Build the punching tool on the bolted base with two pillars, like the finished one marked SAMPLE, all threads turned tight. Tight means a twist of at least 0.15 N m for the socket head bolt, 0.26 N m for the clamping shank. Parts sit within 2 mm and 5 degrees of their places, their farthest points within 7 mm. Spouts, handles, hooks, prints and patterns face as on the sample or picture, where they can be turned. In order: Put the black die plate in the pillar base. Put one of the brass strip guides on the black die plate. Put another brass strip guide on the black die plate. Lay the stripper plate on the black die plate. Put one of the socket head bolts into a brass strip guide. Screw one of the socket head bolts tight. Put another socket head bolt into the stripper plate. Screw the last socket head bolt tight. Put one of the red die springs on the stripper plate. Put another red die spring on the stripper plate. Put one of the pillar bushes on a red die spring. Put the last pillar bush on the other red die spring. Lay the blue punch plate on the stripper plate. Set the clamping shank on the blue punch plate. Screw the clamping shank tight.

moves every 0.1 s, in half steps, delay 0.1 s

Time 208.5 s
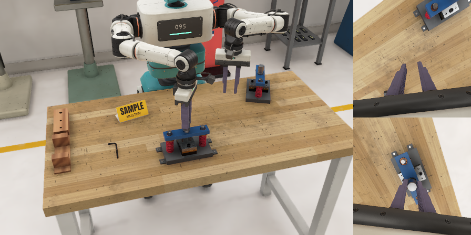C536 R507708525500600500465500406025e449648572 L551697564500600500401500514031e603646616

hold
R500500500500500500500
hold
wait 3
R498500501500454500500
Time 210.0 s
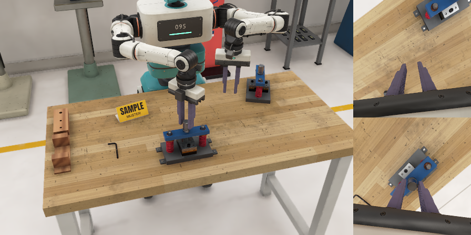C536 R507708525500600500583500445033e449650572 L551697564500600500401500514031e603646616

R500502500500388500500
R500502500500388500500
R500500500499390498500
R500500500499390498500
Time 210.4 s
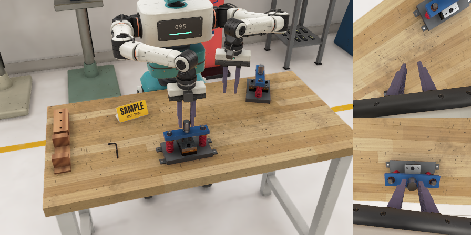C536 R507709525499600500597501525033e449650571 L551697564500600500401500514031e603646616

R500500500500388500500
R500500500500388500500
R500500500500388500500
R499500498500388500500
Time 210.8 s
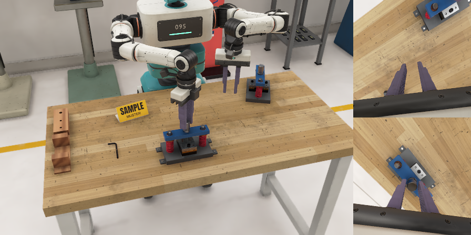C536 R507708525500600500546500589033e448651571 L551697564500600500401500514031e603646616

R499500498500388500500
R500500500500388500500
R500500500500390500500
R500500500500390500500
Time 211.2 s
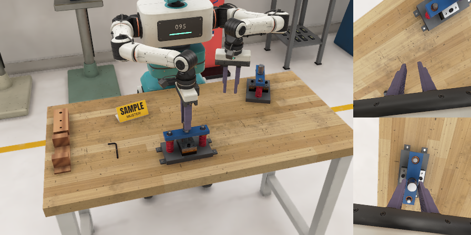C536 R507708525500600500465500594033e448651571 L551697564500600500401500514031e603646616

R501500502500388500500
R501500502500388500500
R500500500500388500500
R500500500500388500500
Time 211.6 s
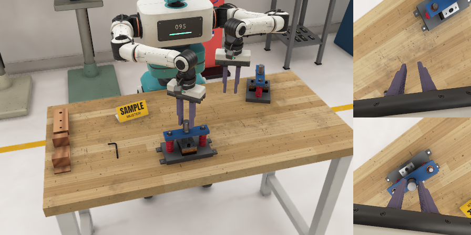C536 R507708525500600500407500537033e448652571 L551697564500600500401500514031e603646616

R500500500500388500500
R500500500500388500500
R500500500500396500500
R500500500500436500500
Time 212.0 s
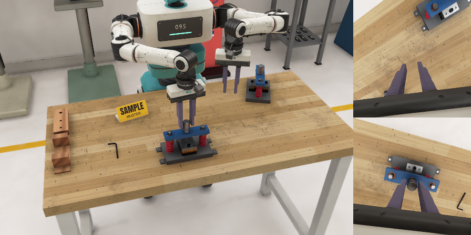C536 R507708525500600500410500456033e449652571 L551697564500600500401500514031e603646616

R500500500500478500500
hold
R500500500500500500467
hold
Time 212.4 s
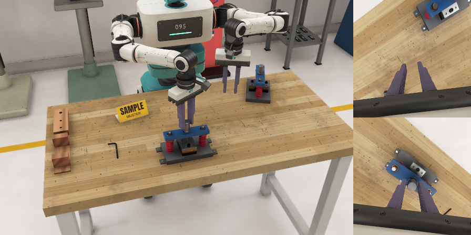C536 R507708525500600501427501432033e449652571 L551697564500600500401500514031e603646616

hold
hold
hold
hold
R500500500500546500500
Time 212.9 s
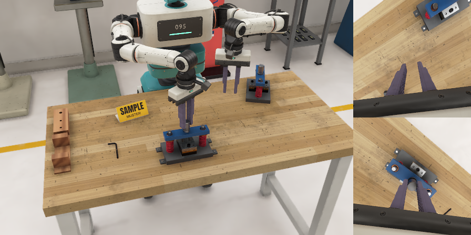C536 R507708525500600501427501432025e449652571 L551697564500600500401500514031e603646616

R500500500500594500500
R500500500500610500500
R500500500500610500500
R500500500500612500500
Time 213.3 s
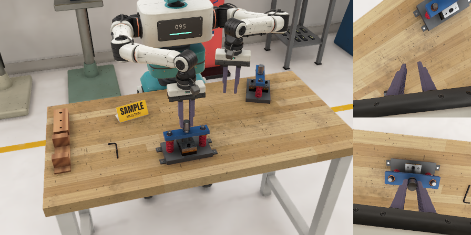C536 R507708525500600500401500490025e449652571 L551697564500600500401500514031e603646616

R499500498500612500500
R499500498500612500500
R497500499500612500500
R498500501500612500500
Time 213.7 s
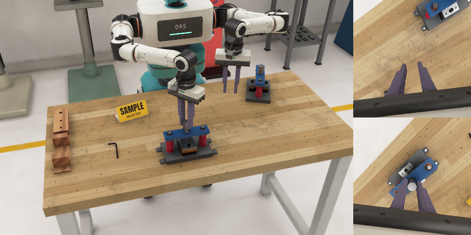C536 R507708525500600500426501567025e448652571 L551697564500600500401500514031e603646616

R498500501500612500500
R498500501500612500500
R498500501502612499500
R498500501502612499500
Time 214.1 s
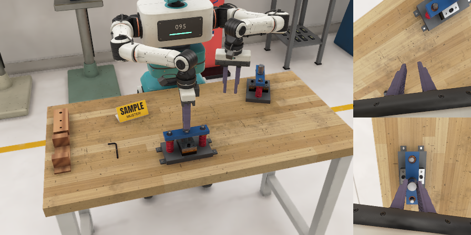C536 R507709525500600499500501600025e448651571 L551697564500600500401500514031e603646616

R498500501502612499500
R498500501502612499500
R498500501502612499500
R498500501502612499500
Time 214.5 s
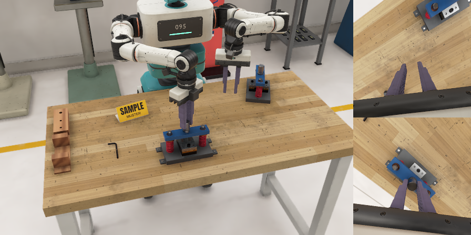C536 R507709525500600499575501567025e448651571 L551697564500600500401500514031e603646616

R498500501502612499500e498492501
R498500501502612499500
R499500503502612499500
R499500503502610499500
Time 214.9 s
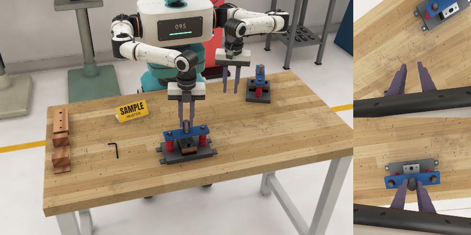C536 R507709525499600500600501499025e449650571 L551697564500600500401500514031e603646616

R499500503501610497500
R501500502499612498500
R500500500502612499500
R500500500502612499500
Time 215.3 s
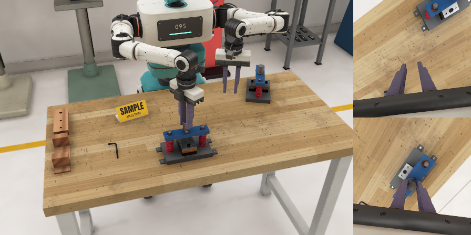C536 R507709525499600500559500419025e448649571 L551697564500600500401500514031e603646616

R500500500500612500500
R500500500499612498500
R500500500499604498510
R500500500500564500508
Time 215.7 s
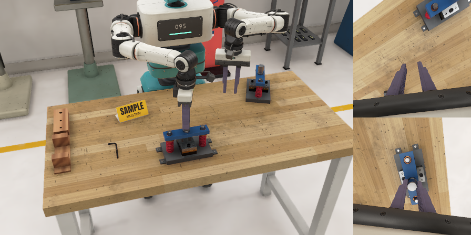C536 R507709525500600500480500402025e449649572 L551697564500600500401500514031e603646616

R500500500500524500500
hold
hold
hold
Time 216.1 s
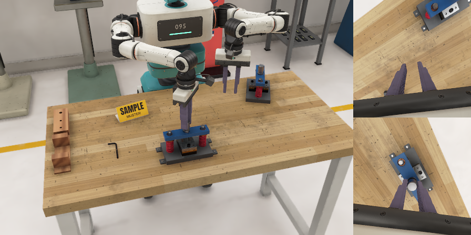C536 R507709525500600500461500408033e448649572 L551697564500600500401500514031e603646616

hold
hold
R500500500500454500500
R500500500500406500500
R500500500500390500500
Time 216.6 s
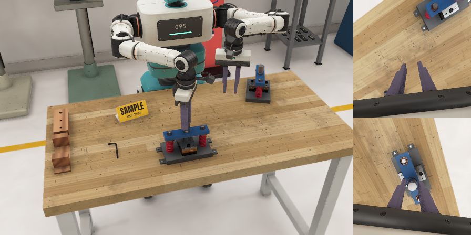C536 R507709525500600500484500401033e448649572 L551697564500600500401500514031e603646616

R500502500500390500500
R500502500499388498500
R502500499499388498500
R500500500500388500500
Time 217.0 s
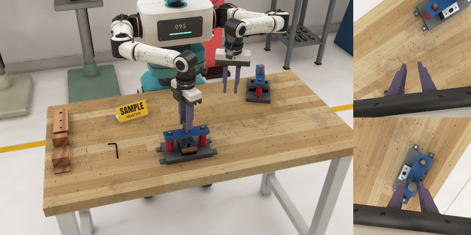C536 R507709525500600500562500422033e448650571 L551697564500600500401500514031e603646616

R500500500500390500500
R500500500500390500500
R500500500498388501500
R500500500498388501500
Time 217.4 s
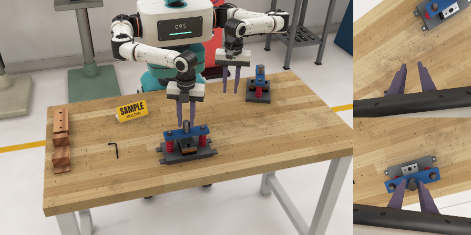C536 R507709525500600500600500493033e448650571 L551697564500600500401500514031e603646616

R500500500500388500500
R500500500502390499500
R500500500500390500500
R500500500500388500500
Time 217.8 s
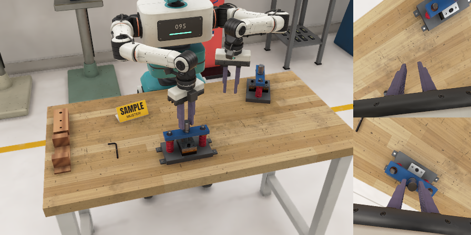C536 R507709525500600500572500569033e449651571 L551697564500600500401500514031e603646616

R500500500500388500500
R500500500500388500500
R500500500500388500500
R500500500500390500500
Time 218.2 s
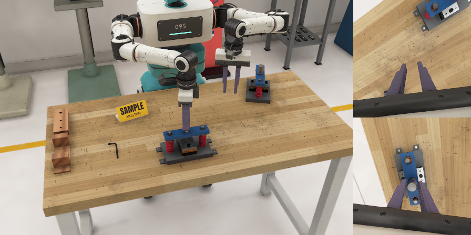C536 R507709525499600500497500600033e449651571 L551697564500600500401500514031e603646616

R500500500500390500500
R500500500500388500500
R500500500500388500500
R500500500500390500500
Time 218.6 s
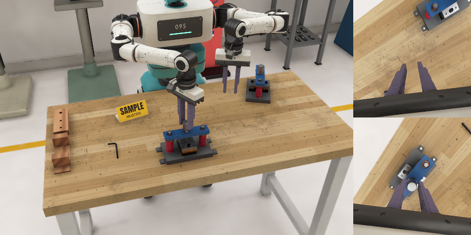C536 R507709525500600500431500572033e448652571 L551697564500600500401500514031e603646616

R500500500500390500500
R500500500500388500500
R500500500500388500500
R500500500500390500500
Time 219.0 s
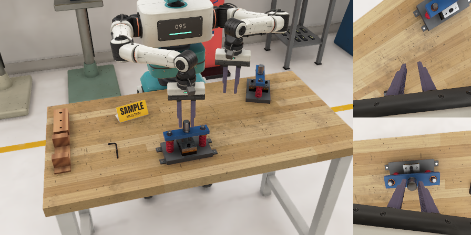C536 R507709525500600500401500487033e448652571 L551697564500600500401500514031e603646616

R499500498500398500500
R500500500500434500500
hold
hold
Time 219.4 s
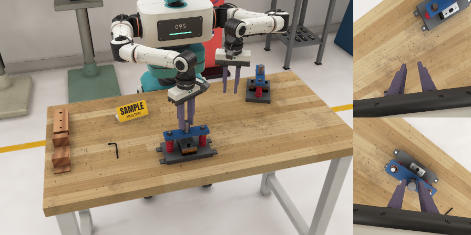C536 R507709525500600500425500434033e448652571 L551697564500600500401500514031e603646616

R500500500498500501467
hold
hold
hold
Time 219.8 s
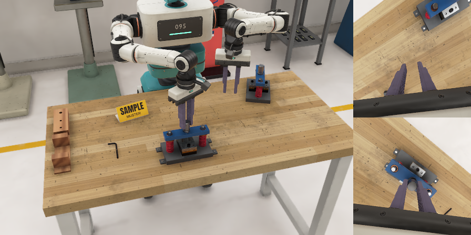C536 R507709525500600499426500433025e448652571 L551697564500600500401500514031e603646616

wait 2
R500500500502546499500
R500500500502592499500
R500500500500608500500
R500500500500608500500
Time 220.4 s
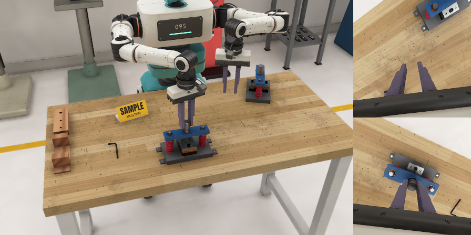C536 R507709525500600500408500461025e448652571 L551697564500600500401500514031e603646616

R499500498502610499500
R499500498500610500500
R500500500500610500500
R500500500499610498500
